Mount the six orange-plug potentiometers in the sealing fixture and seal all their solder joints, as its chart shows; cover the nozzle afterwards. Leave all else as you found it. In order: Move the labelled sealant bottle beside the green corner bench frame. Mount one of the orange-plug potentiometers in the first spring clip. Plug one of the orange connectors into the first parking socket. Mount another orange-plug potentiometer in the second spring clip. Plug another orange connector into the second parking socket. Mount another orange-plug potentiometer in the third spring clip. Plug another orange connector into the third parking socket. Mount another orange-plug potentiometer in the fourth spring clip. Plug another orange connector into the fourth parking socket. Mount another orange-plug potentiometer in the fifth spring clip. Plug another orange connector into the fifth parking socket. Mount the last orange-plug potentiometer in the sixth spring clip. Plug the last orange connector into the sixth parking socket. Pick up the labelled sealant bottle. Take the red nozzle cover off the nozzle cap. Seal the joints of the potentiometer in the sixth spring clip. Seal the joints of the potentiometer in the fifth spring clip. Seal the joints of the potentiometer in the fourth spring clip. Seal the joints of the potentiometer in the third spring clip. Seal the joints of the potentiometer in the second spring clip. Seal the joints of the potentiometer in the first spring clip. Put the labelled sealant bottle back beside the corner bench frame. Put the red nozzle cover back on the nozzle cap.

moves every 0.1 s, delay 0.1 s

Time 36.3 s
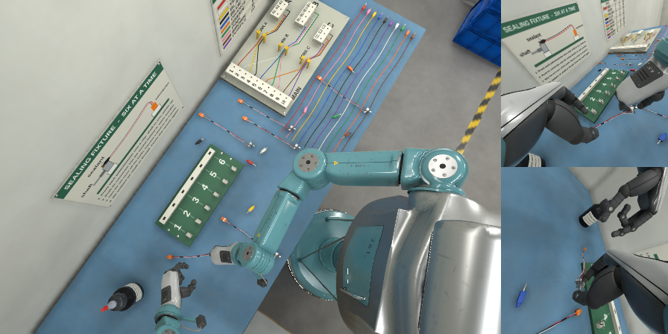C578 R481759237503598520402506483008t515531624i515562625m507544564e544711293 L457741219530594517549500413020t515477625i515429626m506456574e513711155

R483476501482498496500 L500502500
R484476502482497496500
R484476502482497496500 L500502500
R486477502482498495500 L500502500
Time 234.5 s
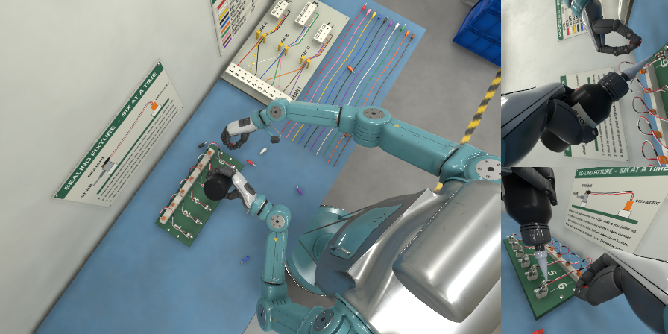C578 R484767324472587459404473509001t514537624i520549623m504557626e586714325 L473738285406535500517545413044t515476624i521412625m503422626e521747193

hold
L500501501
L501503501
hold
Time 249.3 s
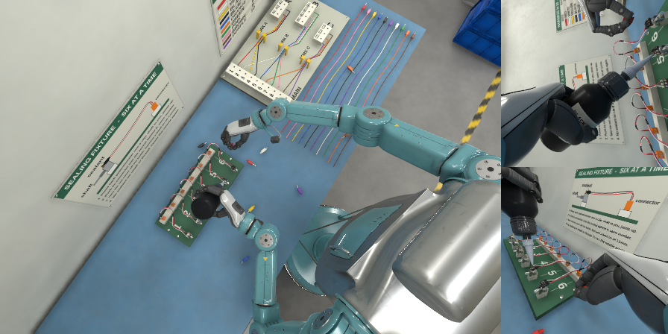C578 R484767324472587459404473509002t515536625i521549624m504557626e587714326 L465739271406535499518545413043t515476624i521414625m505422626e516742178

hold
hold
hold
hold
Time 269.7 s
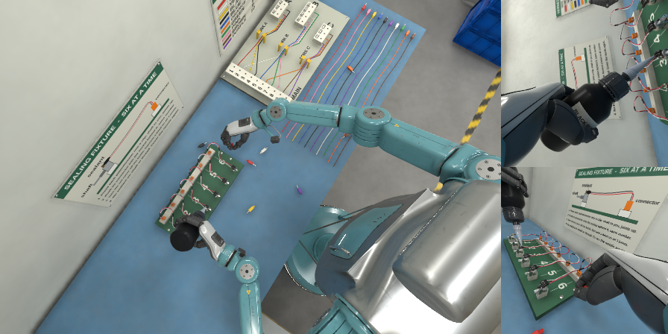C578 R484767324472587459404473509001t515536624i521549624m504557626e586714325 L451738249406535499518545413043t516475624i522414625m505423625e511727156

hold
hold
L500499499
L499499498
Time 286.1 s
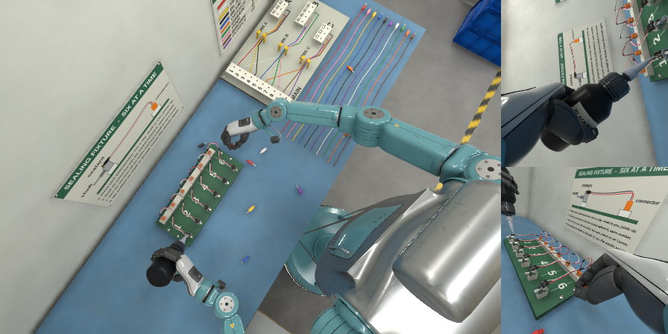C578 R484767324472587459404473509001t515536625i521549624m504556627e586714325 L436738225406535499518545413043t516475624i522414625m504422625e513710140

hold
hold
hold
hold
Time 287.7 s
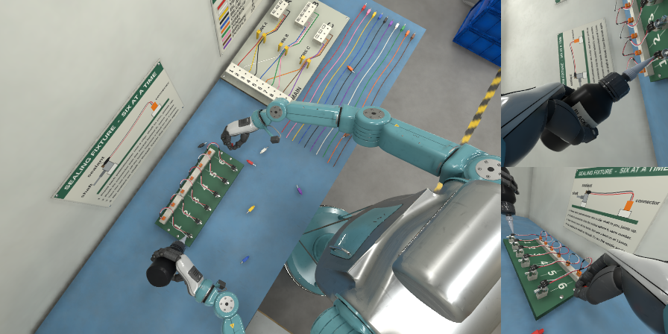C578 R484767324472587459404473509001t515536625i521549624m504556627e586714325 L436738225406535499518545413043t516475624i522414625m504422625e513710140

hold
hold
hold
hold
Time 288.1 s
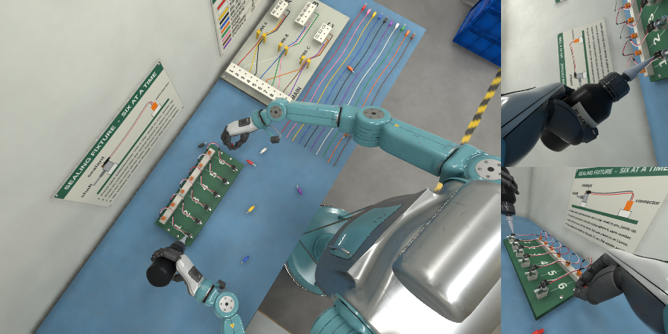C578 R484767324472587459404473509001t515536625i521549624m504556627e586714325 L436738225406535499518545413043t516475624i522414625m504423625e513710140

hold
hold
L500499499
L499499498
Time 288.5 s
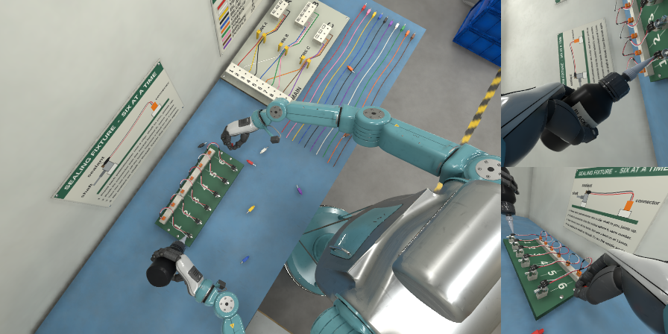C578 R484767324472587459404473509001t515536625i521549624m504556627e586714325 L436738225406535499518545413043t516475624i522414625m504423625e513710140

L498499498
L498499498
hold
hold
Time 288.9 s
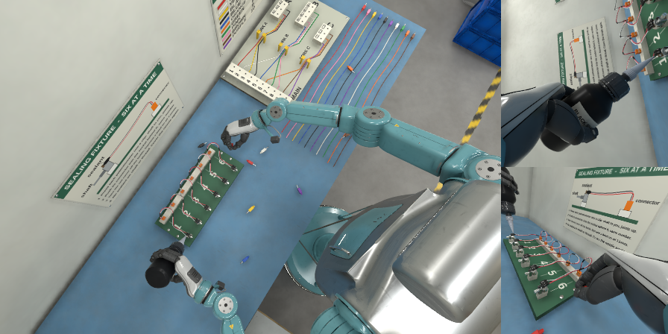C578 R484767324472587459404473509001t515536625i521549624m504556627e586714325 L435738224406535499518545413043t516475624i522414625m504423625e513710139

hold
hold
hold
hold
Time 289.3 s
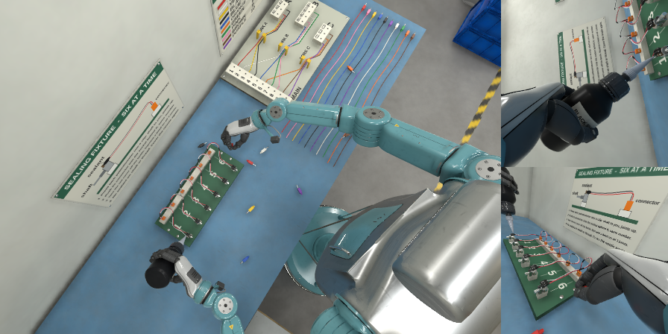C578 R484767324472587459404473509001t515536625i521549624m504556627e586714325 L435738224406535499518545413043t516475624i522414625m504423625e513710139

hold
hold
hold
hold
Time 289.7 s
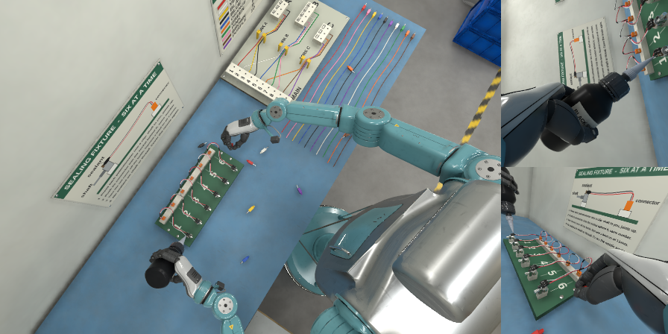C578 R484767324472587459404473509001t515536625i521549624m504556627e586714325 L435738224406535499518545413043t516475624i522414625m504423625e513710140

hold
hold
hold
hold
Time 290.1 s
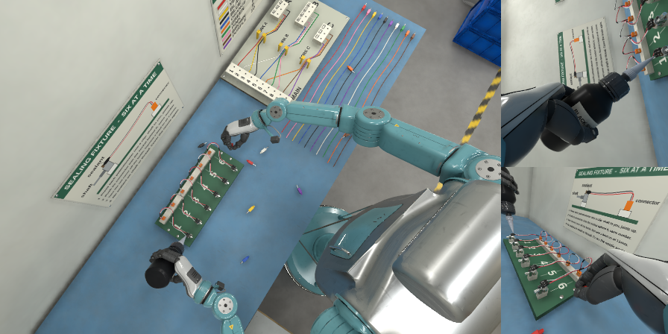C578 R484767324472587459404473509001t515536625i521549624m504556627e586714325 L435738224406535499518545413043t516475624i522414625m504423625e513710140

hold
hold
hold
hold
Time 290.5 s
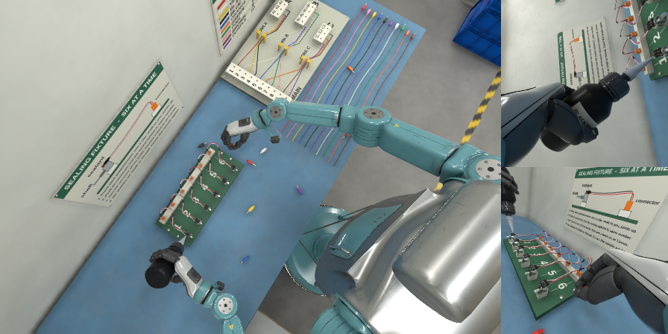C578 R484767324472587459404473509001t515536625i521549624m504556627e586714325 L435738224406535499518545413043t516475624i522414625m504423625e513710140

hold
hold
Ri500499499m500493496
hold
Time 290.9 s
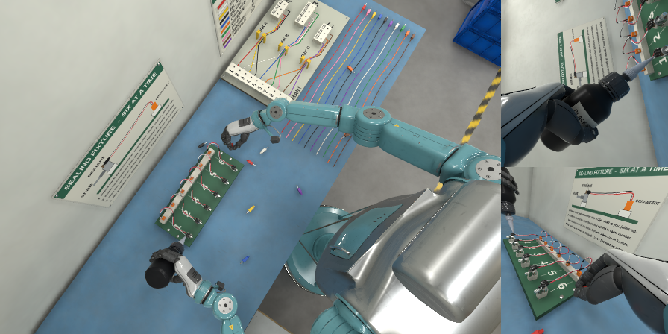C578 R484767324472587459404473509001t515536625i521549624m504556627e586714325 L435738224406535499518545413043t516475624i522414625m504423625e513710140

hold
hold
hold
Ri500499500
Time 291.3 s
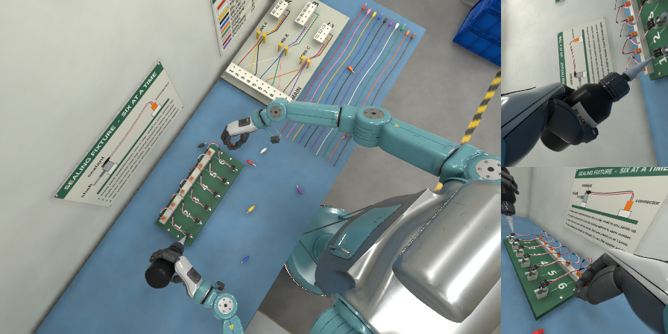C578 R484767324472587459404473509001t515536625i521548623m503556626e586714325 L435738224406535499518545413043t516475624i522414625m504423625e513710140

hold
hold
Rt498507497 Lt501477494i499508501
Rt498508497i500498499 L501499500t501479495i499506501m500511497
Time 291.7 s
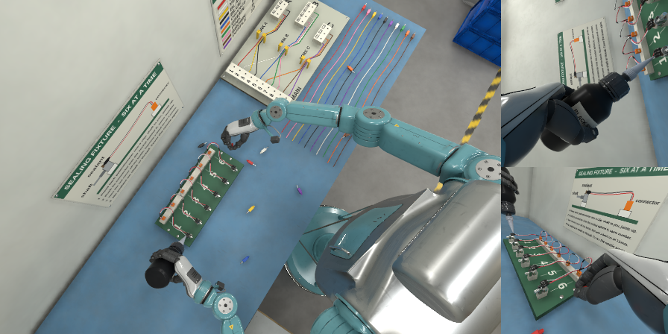C578 R484767324472587459404473509001t515536625i521548624m503556626e586714325 L435738224406535499518545413043t516475624i522414625m504423625e513710140

L501498500t501480495i499506501m500510497
Rm501493497 L501496500t501481495i499506500m501509497e497495499
L500493500t501482496i499506501e495492499
L500490500i499505501
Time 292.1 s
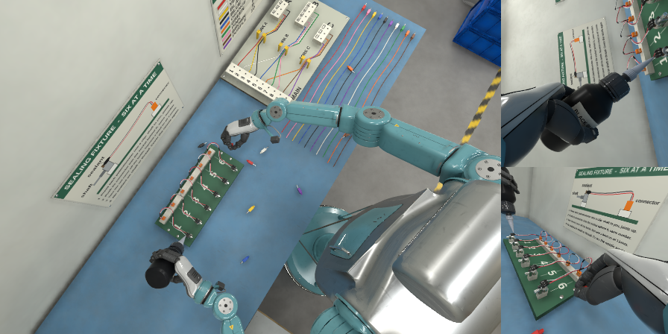C578 R484767324472587459404473509000t515537624i521547623m503556626e586714325 L435737224406535499518545413044t516476624i522412625m505422625e512708139

L500487500t500483496m500509498
L501486500m500508498
L501489500
L501491501t501483496i499505500
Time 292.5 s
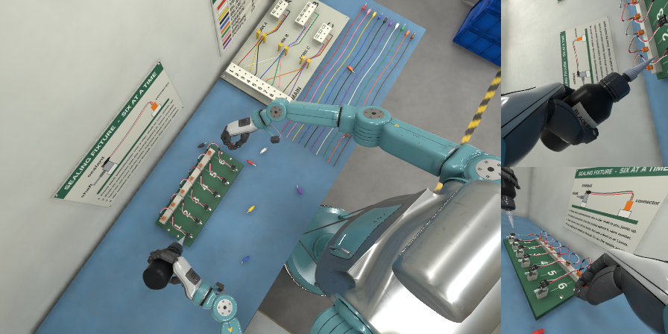C578 R484767324472587459404473509000t515537624i521547623m504556626e586714325 L435732224406535499518545413045t515476624i522411626m505422625e511705138

hold
L500498500
hold
hold
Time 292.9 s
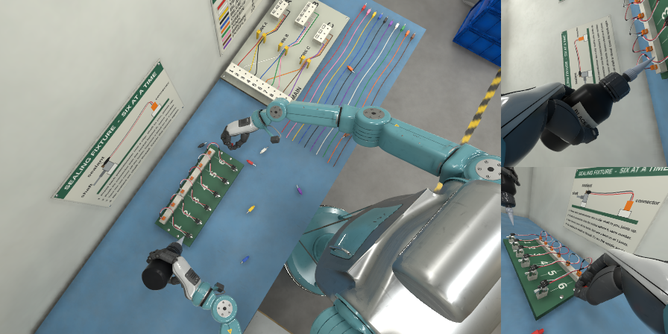C578 R484767324472587459404473509000t515537624i521547623m504556626e586714325 L435731224406535499518545413045t516476624i522412625m505422625e511704138

hold
R500497500 L501492501501500499500
R501494500 L502486502502500498500
R501489499501499500500 L505486507507500495500e496494500
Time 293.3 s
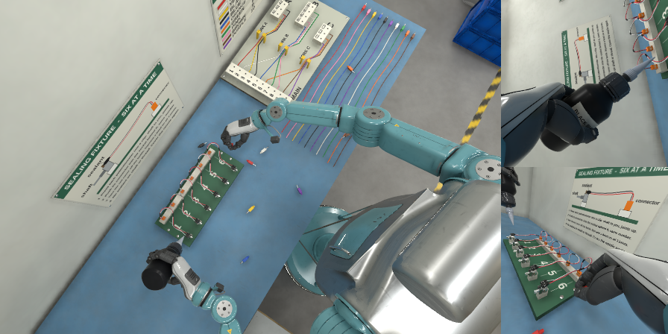C578 R484767324472587458404473509000t515537624i521547623m504556626e587714326 L435730224407536499518546413045t516476624i522412625m505422625e511704138

R500487499502498500500 L507491511511500492500e495499503
R500485499503498500500 L508494515515500489500e496504504
R500485498502498499500 L509495515516500488500
R501484499502498499500 L510494515516500489500
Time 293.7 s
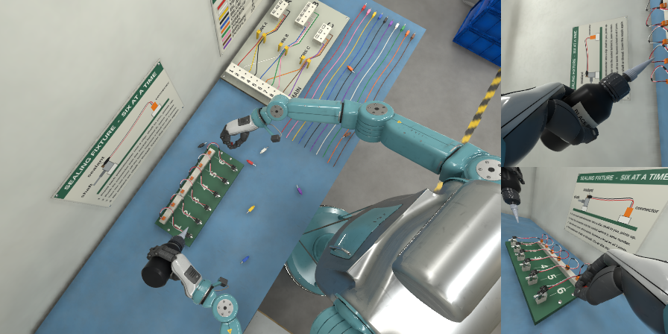C578 R484761324473588461404473506000t515537624i521547623m504556626e589710330 L438726230412547506525557422045t516476624i522412625m505422625e509704139

R500484498502498500500 L509495515515500489500
R500484499502498500500 L509495516515500488500
R500484499502498499500 L509496515516500488500e498509507
R501484498503498499500 L509496515516500488500
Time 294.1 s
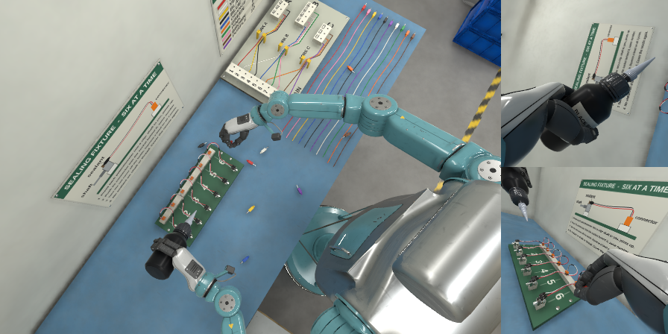C578 R484755323475589462404474502000t515537624i521547623m504556626e589707333 L442725237420558518535569436045t516476624i521412625m505422625e508709142

R501484498503498500500 L509495515516501489500
R501485499502498500500e501488507 L509495515516501489500
R500484499502498500500 L509496515515500488500
R500484498502498499500 L509496514515500488500
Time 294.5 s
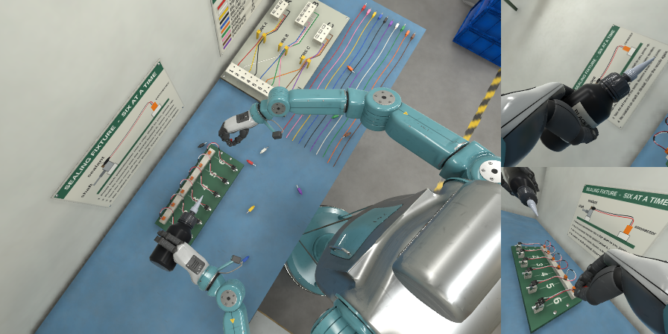C578 R484748323476591465403474499000t515537624i521547623m504556626e590702336 L446724244430564532546575453045t515476624i521412625m505422625e509715146

R500484498502498499500 L509496514516500489500
R500484498502498500500 L509496515516500489500e503517511
R500484498503498500500 L509496515515500488500
R500483497503498499500 L509498515515500488500
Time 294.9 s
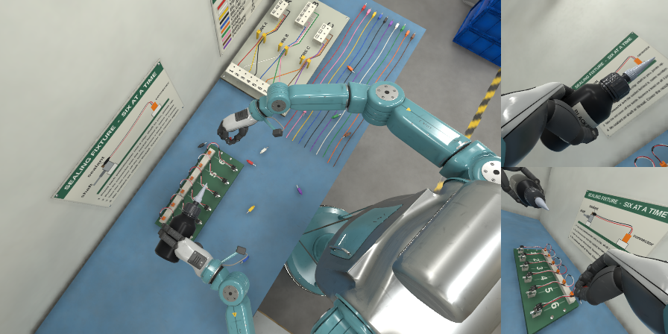C578 R484742322478592468403475495000t515537624i521547623m504556626e589698337 L450722250440565547559575470045t515476624i521412625m505422625e510722150

R499481496503497499500 L509500514516500489500
R498478494504497500500 L509504514516500489500
R497476491505496500500 L509507514515500489500
R497474490505496499500 L509509515515500489500e516521516
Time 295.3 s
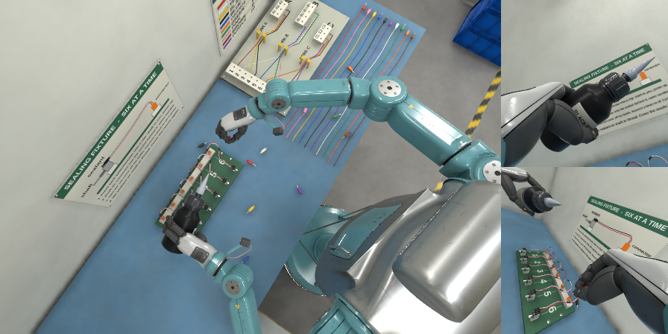C578 R484733320479594472404476490000t515537624i521547623m504556626e588692338 L454723257451562561571569487045t515476624i521412625m505422625e516732157

R497474489505496499500 L509511515515500488500e517520517
R496473489505496499500 L509511515515500488500e520520518
R496473489506495499500 L510511514515500489500e522520518
R496473489506495499500 L509511514515500489500e523518518
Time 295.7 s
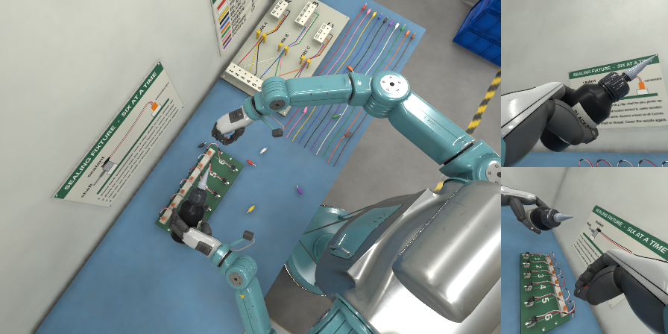C578 R482722316482596478404478482000t515537624i521547623m504556626e585684337 L458728264460554574582558502045t515476624i521412625m505422625e524741165

R496473488506496499500 L509512515515500489500e523517519
R496473489505496499500 L509512515515500489500e524515521
R497473489505495499500 L510512515515500488500e525514521
R497473489506495499500 L510511515515500488500e525512522
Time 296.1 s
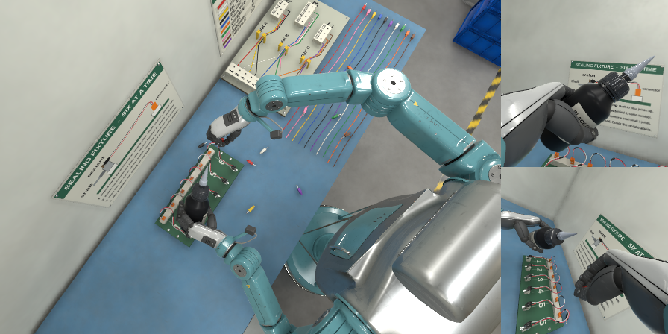C578 R481711312485598485405481474000t515537624i521547623m504556626e581676333 L462733271468541585590542513045t515476624i521412625m505422625e534747174

R496473488506496499500 L509512515515500489500e526511522
R496473489505496499500 L509512515515500489500e526509523
R496473489505496499500e491476486 L510512516515500489500e525507523
R496474489506496499500e492473485 L510512516515500489500e525505523
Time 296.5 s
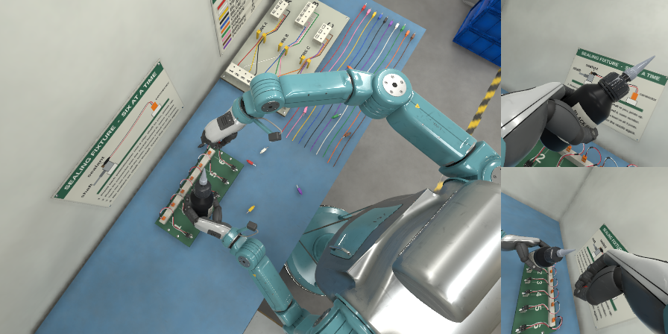C578 R479700307487599492407485467000t515537624i521547623m504556626e577667328 L466737278473526593595523521045t515476624i521411625m505422625e545751184

R496474489506496499500e492477484 L509512515514500489500e523503522
R497478491505496499500e492484485 L508510512512500490500e519502519
R498483493503497500500 L506508510510500492500e515501515
R498488495502498500500 L504505507506500495500e510500511
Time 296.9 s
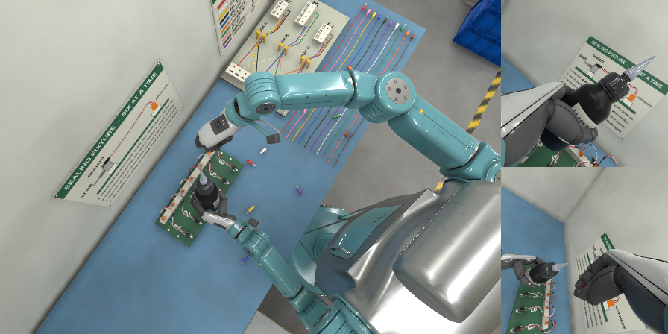C578 R478690303488599499409489460000t515537624i521547623m504556626e574660322 L469741284476510597597505524045t514476624i521411625m505422625e554752193

R499492497 L503502504504500497500e506500507
R500496498501500500500 L502501502e502500502
Lt503483496
hold
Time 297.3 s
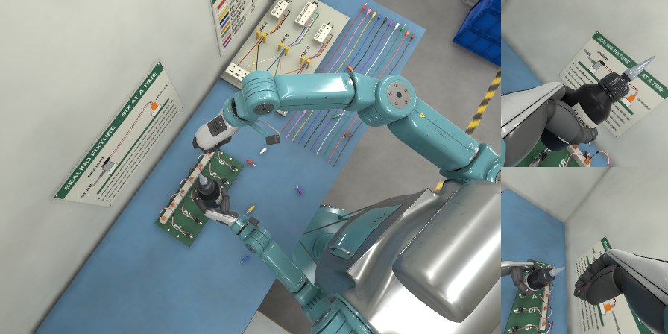C578 R478687302488599501409490459000t515537624i521547623m504556626e573658320 L470743286476506597597500524044t514476624i521411625m505422625e555752194

hold
hold
B497498496
B490493484
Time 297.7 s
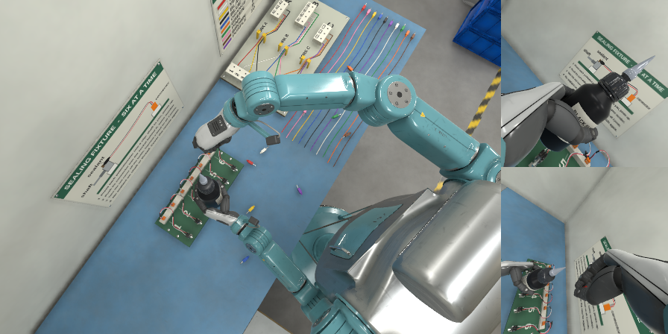C578 R478687302488599501409490459000t515537624i521547623m504556626e574659320 L470743286477506597597500524044t515476624i521411625m505422625e555752194

B479485468
B469478453
B461474441
B456472435
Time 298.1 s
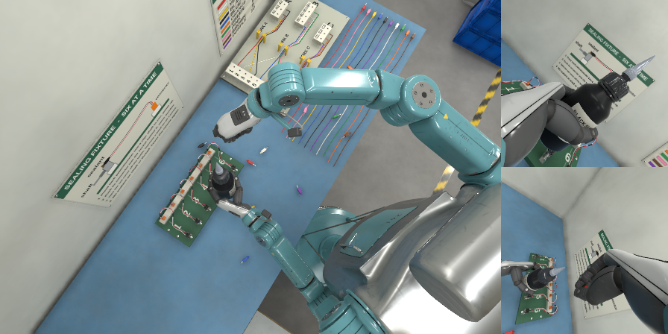C578 R499688313488599502405490470000t515537624i521547623m504556626e601659320 L489743298487506599599500513044t515476624i521411625m505422625e566752198

B455471434
B459473438
B465477446
B474482459
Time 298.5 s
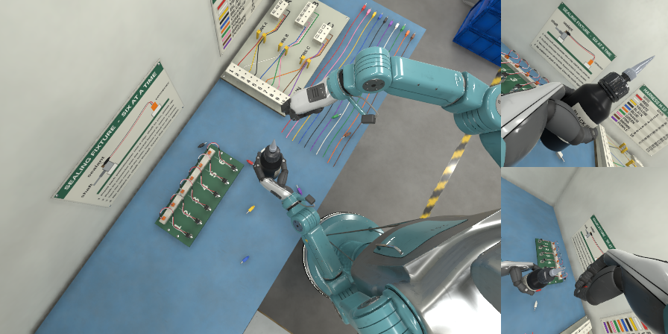C578 R540687325488599504401489489000t515537624i521547623m504556626e639659313 L527742312507506600600500493044t515476624i521411625m505422625e582752199

B484489475
hold
hold
hold
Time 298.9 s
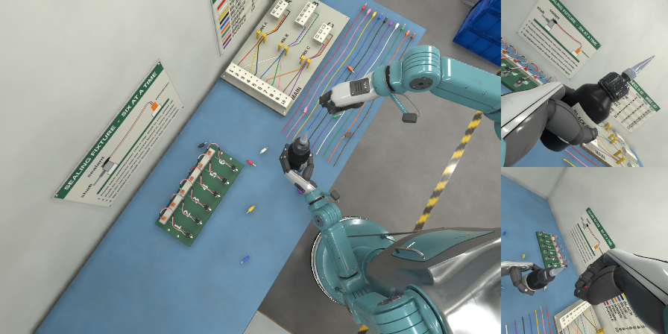C578 R553687328489599505401489495000t515537624i521547623m504556626e648659310 L539742315513506599599500487044t515476624i521411625m505422625e585752199

R500500500 L500499500
hold
hold
hold
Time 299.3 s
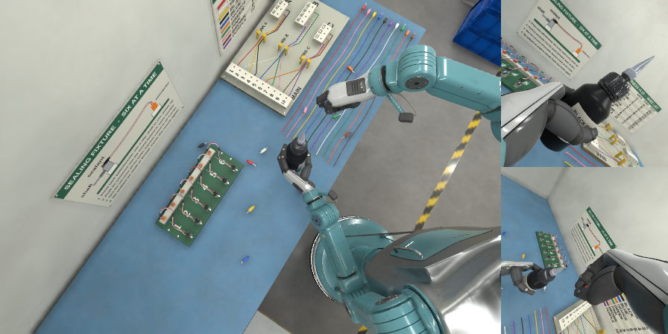C578 R552687328489599505401489495000t515537624i521547623m504556626e647659310 L539742315513506599599500487044t515476624i521411625m505422625e585752199

R500504496500501500500 L504502501500502500500
R502509490500502500500 L511506502500504500500
R502517482500503500500 L519512503499506500500
R502523475500505500500 L525516505499509500500
